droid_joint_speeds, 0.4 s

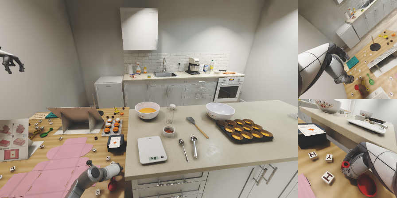R joints -17 40 -3 97 0 -43 88, 466 -594 20, 37 14 -92, 53 -85 9, 19, tips 16 34 134, 26 70 135, 6 68 135, -10 44 65. L joints 104 42 -66 48 -102 80 -152, 802 134 609, 0 0 -100, -100 0 0, 61, tips 12 -12 134, 26 -89 135, 7 -90 135, -11 -43 71. Torso joints 852. Base. Camera -62 -839 779, 91 3 -41, 3 -100 -1

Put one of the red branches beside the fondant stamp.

[0.00, 0.39, -0.06, 0.48, 0.43, -0.25, -0.07, 0.96, 0.000, -0.003, 0.003, 0.000, 0.000, 0.000, 0.000, 0.000, 0.000, 0.000, 0.003, -0.007, 0.00, 0.00, 0.00, -0.01, 0.00, 0.00, -0.01, 0.41, 0.000, 0.000, 0.000, 0.000, 0.000, 0.000, 0.000, 0.000, 0.000, 0.000, 0.000, 0.000, -0.001, 0.000, 0.000, 0.000]
